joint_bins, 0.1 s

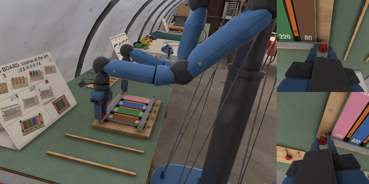R joints 15 0 110 0 -111 166, 416 -308 63, 0 0 -100, 1 100 0, 29. L joints -24 36 59 0 -95 165, 592 -13 63, 0 0 -100, 63 78 0, 37. Torso joints 709. Base. Camera 713 822 530, -30 -87 -38, -95 29 9

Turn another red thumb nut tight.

128 128 128 128 128 128 119 128 128 127 128 128 128 81 128 128 128 128
